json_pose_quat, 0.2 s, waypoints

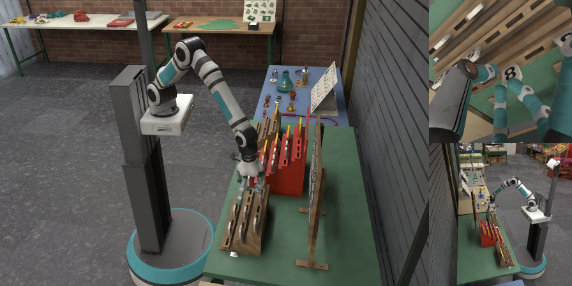R 517 -362 196, 10 -1 -99, 99 -8 10, 20, tips 0 -18 147, 113 -37 129, 10 15 146, -11 14 147, -112 -36 130. Base. Camera 569 -1501 1144, -15 83 -54, 99 15 -5
{"arm": {"position": [0.517, -0.362, 0.196], "rotation": [0.037, 0.735, 0.677, 0.033], "gripper": 0.020, "thumb": [0.000, -0.018, 0.147], "index": [0.113, -0.037, 0.129], "middle": [0.010, 0.015, 0.146], "ring": [-0.011, 0.014, 0.147], "little": [-0.112, -0.036, 0.130]}, "base": [0.000, 0.000, 0.000]}

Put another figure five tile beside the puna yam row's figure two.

{"arm": {"position": [0.496, -0.400, 0.170], "ring": [-0.011, 0.015, 0.146]}}
